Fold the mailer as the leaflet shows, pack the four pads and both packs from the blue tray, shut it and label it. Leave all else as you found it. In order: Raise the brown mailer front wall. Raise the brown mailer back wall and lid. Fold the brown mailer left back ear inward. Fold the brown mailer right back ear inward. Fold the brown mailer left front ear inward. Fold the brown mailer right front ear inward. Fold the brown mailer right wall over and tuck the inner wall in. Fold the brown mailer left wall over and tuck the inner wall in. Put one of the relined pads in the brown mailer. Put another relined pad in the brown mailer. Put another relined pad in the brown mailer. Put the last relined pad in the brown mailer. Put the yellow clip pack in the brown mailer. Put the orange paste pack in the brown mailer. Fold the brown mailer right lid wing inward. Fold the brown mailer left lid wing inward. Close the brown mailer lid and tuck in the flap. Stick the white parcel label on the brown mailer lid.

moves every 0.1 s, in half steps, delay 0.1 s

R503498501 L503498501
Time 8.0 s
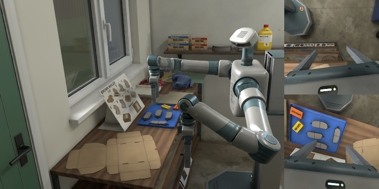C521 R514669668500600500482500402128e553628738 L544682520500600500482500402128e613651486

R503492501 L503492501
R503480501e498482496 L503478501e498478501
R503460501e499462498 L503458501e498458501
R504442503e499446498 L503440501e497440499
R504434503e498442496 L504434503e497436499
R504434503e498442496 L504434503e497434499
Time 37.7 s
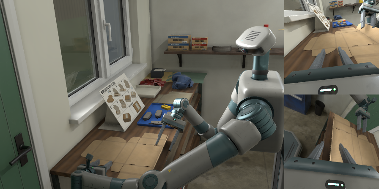C521 R518699572455567441411467530065e605715622 L444700547524531592597499475056e505665452

hold
R503502501502500508460 L504512503500500500460
R502504504504498514460 L504526505500498500460
R502504504504498514460 L505526506500498500460
R502502504503498507475 L504516505501498502479
hold
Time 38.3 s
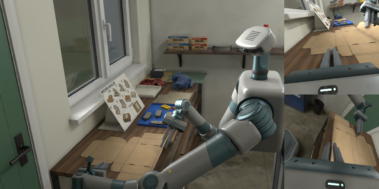C521 R518700573452566442412461528003e608716622 L444704547523531592597499476000e506667453

R503496501499500498500
R496470502497500493500e463476535 L503498501500500500500
R490438502495500485500e427448570
R485410505492500479500e397420600
R484400508492500475500e390404601
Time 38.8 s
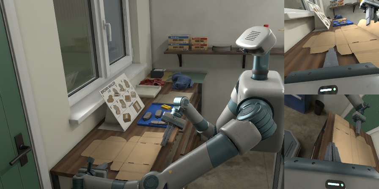C521 R517694573455567441411465529003e604713626 L444704547523530593597500476000e506667453

R486398507491500476500e394402585
R487402506491500476500e407400575 L504496505
R491430504494500483500e436428552 L512498530
R495460503 L520498561
R500484500 L529498588
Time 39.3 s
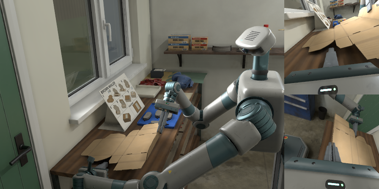C521 R514676574466571438406482530003e584694644 L444704550523530593597500476000e506668453

R503500501 L531496594
R509528500502500508500 L524496569
R514562498503500516500 L513496538
R519586493507498523500
R520596491506498526500
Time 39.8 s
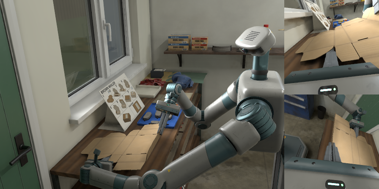C521 R515681574462570439408477531003e587695645 L448704563523531592597500476000e506670458

R520596491508498525500 L506496504
R519594493508496525500
R515566495
R512538497
hold
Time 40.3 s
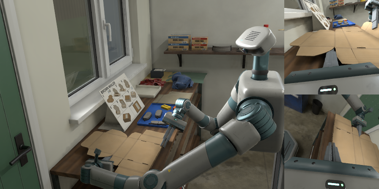C521 R518699573450565443413461531003e609708642 L449704564523530592597500476000e506670459

hold
hold
R505502497499494498500
R505502497499494498540
R505502497499494498540
R504500498499494498540
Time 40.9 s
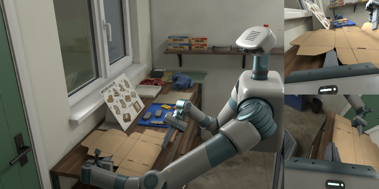C521 R518700573450565443414460530010e611708641 L449704564523530593597500476000e506670459

R502496499500498500540
R500496500500498500540
hold
hold
hold
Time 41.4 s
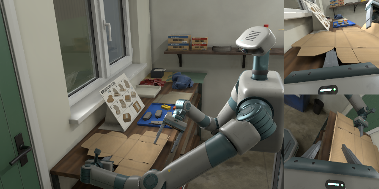C521 R518700573452565442413460528090e611708642 L449704564523530593597500476000e506670459

R501500502494500496500
R501500506485498487500
R501500511475498479500
R499496516468496475500
R500496518466496474500
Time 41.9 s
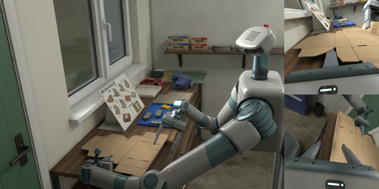C521 R518700574456564437410467530090e610707643 L449704564523530593597500476000e506670459

R500496518466496474500
R499496516467496473500
R499494516467496473500
R499494516467496473500
R500494518466496474500
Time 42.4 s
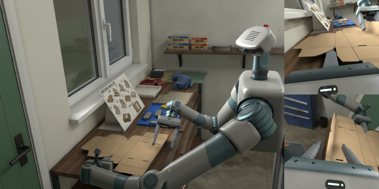C521 R517699577469554422406492532090e610706644 L449704564523530593597500476000e506670459

R500504513473496480500
R500522509482498486500
R501540502
R502550499
R502548499500500500500 L492480502
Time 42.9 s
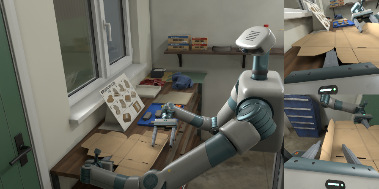C521 R517702580477543413405510530090e610707643 L449704564523531593597500476000e506670459

L473448508500498500500
L467412509500496500500
R505532497 L480386505e478450477
L514382493e490458441
L554390483e505470412
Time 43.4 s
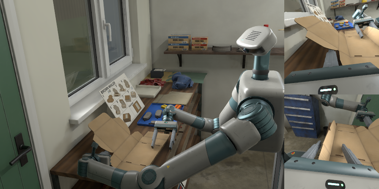C521 R516704580474540412405505530090e612708641 L445694565521531593597500478000e504665459

L586410475e520484393
L605428470e531492388
L617450467e537496392
L624466468
L629490470
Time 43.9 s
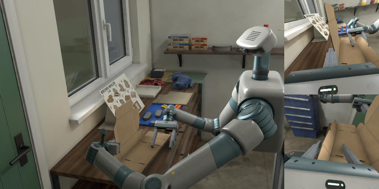C521 R516704580473540412405503531090e613709641 L460677559520531593598500479000e507661438

L636506473
R505538497 L636528478
L632548484
L596554479
L564538490
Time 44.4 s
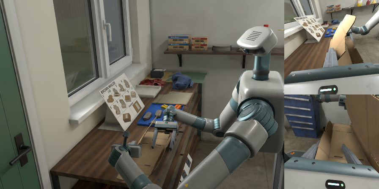C521 R517704580474540412405504530090e613709641 L484679552519531593598501479000e518663419

L509508500
L456476514
L415458527e452482554
L390456534
L382474536
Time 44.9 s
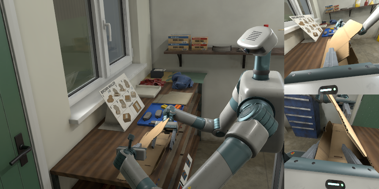C521 R517704580474540412405504530090e612709641 L486680552521530593598500478000e519664420

L378494531498500501500
L382522516495502503500
L388548493488502503500
L398568471482504504500
L405580454478504506500
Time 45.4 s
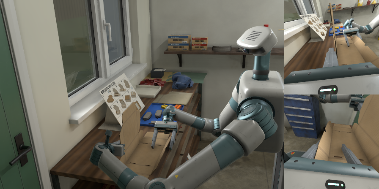C521 R516704580474540412405504529090e612709641 L462680557523532592597500476000e508662437

L410586445475506508500
L411588443475506508500
L427572453478506506500
L455546470
L481522487
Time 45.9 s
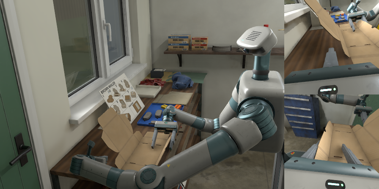C521 R516704580474540412405504530090e612709641 L444696547525546585596500472000e502658451

hold
hold
hold
L500500500498500501500
hold
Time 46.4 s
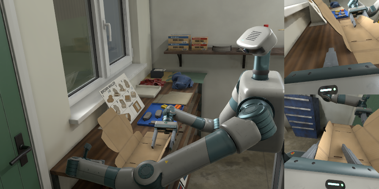C521 R516704580474540412405504530090e612709641 L441699545525549583596500471000e501657454

L501500502498500501540
L501500502500500500540
L501500502500500500540
L500500500500500500540
hold
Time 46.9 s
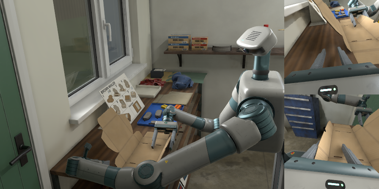C521 R516704580474540412405504530090e612709641 L441699545525550583596500471066e501657454

hold
L507502510500502500500
L519506526500504500500
L536508529500506500500e504508498
L556508516e513514463
L569506496
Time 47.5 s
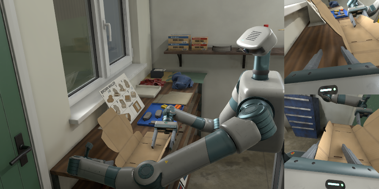C521 R516704580474540412405504530090e612709641 L443700548527550583595500469081e501658455

L579504485
L582502490
L582500501
L576500521
L564500543
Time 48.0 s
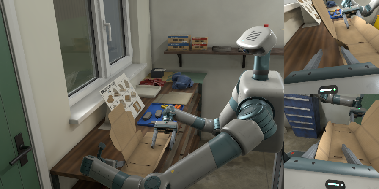C521 R516704580474540412405504530090e612709641 L458701547527550582595500469080e507661439

L552500559
L546500569
L545500572e492506526
L548500568
L540498556
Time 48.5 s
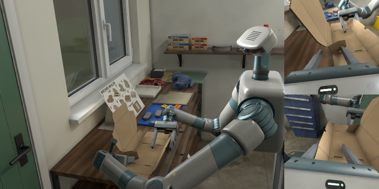C521 R516704580474540412405504530090e612709641 L470701558527550582595500468080e508664439

L528500535
hold
hold
L501498502500500500497
L501498502500500500496
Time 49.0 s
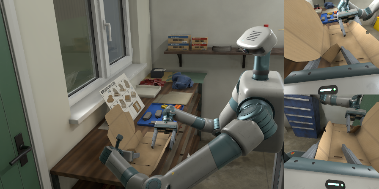C521 R516704580474540412405504530090e612709641 L475701565527550582595500468081e508664442

hold
hold
R506530499506500484490 L498500501500500500490
L498500501500500500490
L500500500500500500460
